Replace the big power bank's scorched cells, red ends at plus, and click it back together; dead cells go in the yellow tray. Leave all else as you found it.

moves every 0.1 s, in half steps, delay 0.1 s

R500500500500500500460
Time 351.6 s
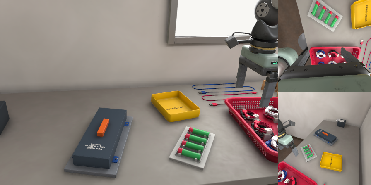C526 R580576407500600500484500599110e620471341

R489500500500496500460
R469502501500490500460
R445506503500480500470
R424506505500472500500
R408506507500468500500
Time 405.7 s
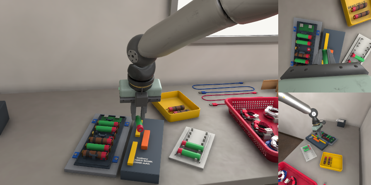C526 R500598412496597526598500517016e560500340

R468500502500462500500
R467500500500462500500
R467500500500464500500
R467500500500462503500
R469500501499462501500
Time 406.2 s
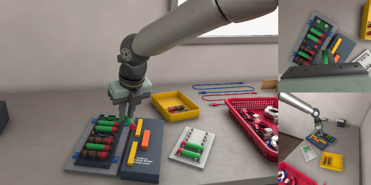C526 R492598412488597523588499548016e560501345

R469498501500464500500
R467500500500464500500
R467500500500462500500
R467500500500462500500
R469502498500462500500
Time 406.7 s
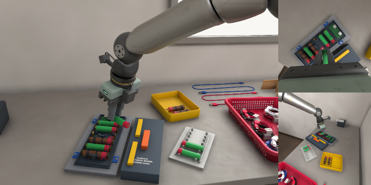C526 R482598412480597517562500579016e560504354

R469502498499462501500
R469502498499464501500
R469504498501464501500
R469506498501462501500
R470512499500464500500
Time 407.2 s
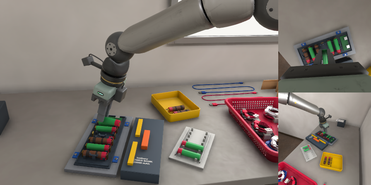C526 R474599411475596509533500594016e559508360

R475518501500470500500
R484528499500480500500
R493532499
R497520500500498500500
R500506500
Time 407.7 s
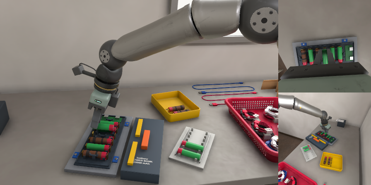C526 R469605411474596504514500599016e557515366

hold
hold
R500510500
R501520501
R500522500
R500514500
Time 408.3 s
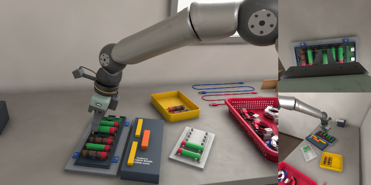C526 R469608411474596504514500599016e556517366

R500510500
R500508500500500500510
R500504500500500500506
R500502500
hold
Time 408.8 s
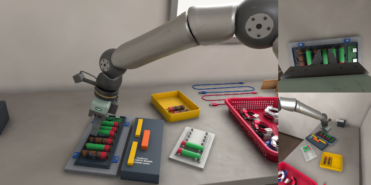C526 R469611411474596504514500599022e556517366

hold
hold
R503488500
R508478500499500499478
R518480498
R523492497
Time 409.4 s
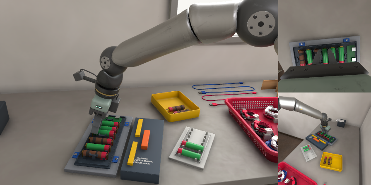C526 R470608411474597504514500599000e557515366

R517504497
R508512500
R503518500
R500518500
R499524499
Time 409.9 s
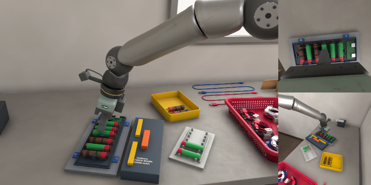C526 R474609411474596504514500599000e558513366

R499528499500500500500
hold
R500520500
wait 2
R499500499
R497482494
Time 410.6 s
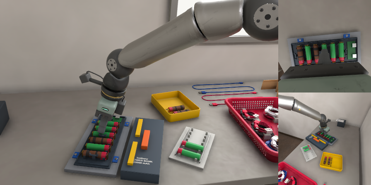C526 R474610411473596504514500599000e558514366

R484466476500498500500
R471464461500498500521
R472490465
R485514481499500499500
R494516495
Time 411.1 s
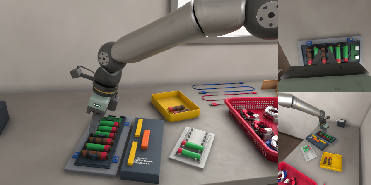C526 R469605404474597503513500599021e556513362

hold
hold
hold
hold
hold
R500514500
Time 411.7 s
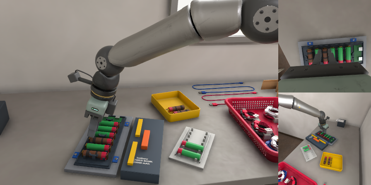C526 R468607404474597503514501599021e556514362

R500526500503500500500
R500530500
R499524499
R500514500
hold
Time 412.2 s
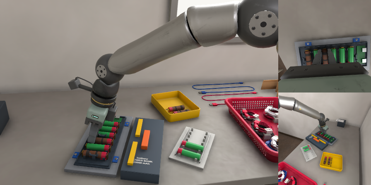C526 R468612404474597504514500599021e555516363

R500504500500500500479
hold
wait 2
R500500500
R500490500
R500480500
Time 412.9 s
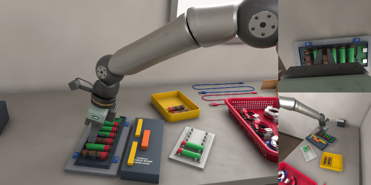C526 R468612404474597504514500599016e555516363

R500470500
R500472500
R500470500
R500474500
R500488500
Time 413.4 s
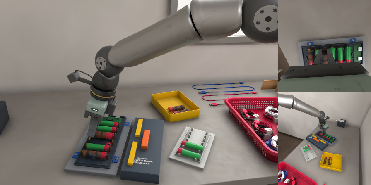C526 R468605403474597504514500599016e556513361

hold
hold
R509484508
R520468519500496500500
R541468541500490500500
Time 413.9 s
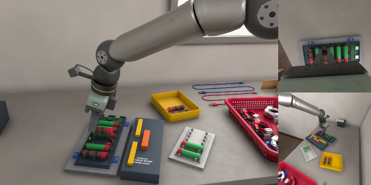C526 R470601405474597504512499599016e558510362

R558480561499486499500
R573490571499484499500
R576496574500484500500
R576500574500484500500
R574500576500482500500
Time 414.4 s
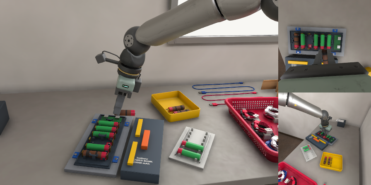C526 R489598424474597500498500600016e570505374

R574500576500482500500
R577500576499484499500
R576500574499484499500
R574500576500482500500e534510540
R574500576500482500500
